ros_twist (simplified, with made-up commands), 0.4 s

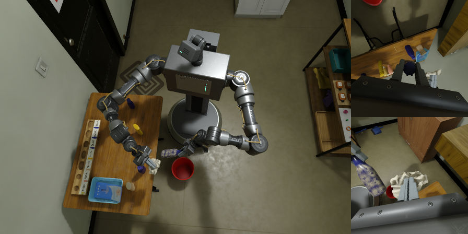R 644 -119 1019, 31 64 -70, 95 -18 25, 2. L 521 17 981, 39 -55 -73, 85 -8 52, 28. Base. Camera 809 135 2344, -34 -14 -93, -26 97 -5

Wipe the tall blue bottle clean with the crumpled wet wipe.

right_twist: {linear: {x: 0.000, y: 0.000, z: 0.000}, angular: {x: 0.00, y: 0.00, z: 0.00}}
right_gripper: {position: 0.000}
left_twist: {linear: {x: 0.000, y: 0.000, z: 0.000}, angular: {x: 0.00, y: 0.00, z: 0.00}}
left_gripper: {position: 0.015}
cmd_vel: {linear: {x: 0.000, y: 0.000}, angular: {z: -0.017}}
